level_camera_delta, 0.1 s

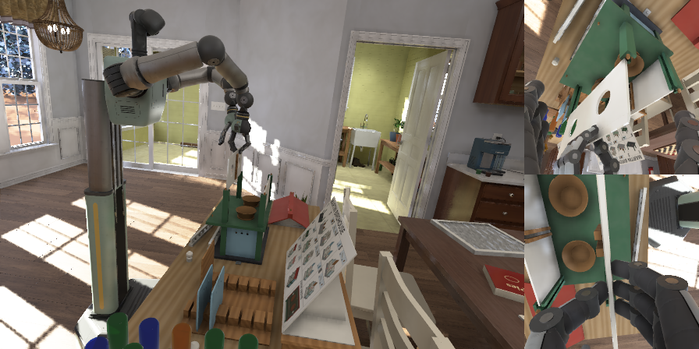R -90 264 1344, -7 100 -2, -99 -7 12, 0, tips 0 -10 144, 23 7 146, 0 7 147, -23 7 146. L -116 243 1469, 18 89 -41, 91 1 42, 126, tips 0 76 145, 23 -74 147, 0 -74 147, -23 -74 147. Base. Camera 709, 2 27 96, 100 -9 0

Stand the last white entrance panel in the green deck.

R500521500t500524487i500487494m500486493r500487494 L500500500500500500499t500500500i500500500m500500500r500501500 B500500500
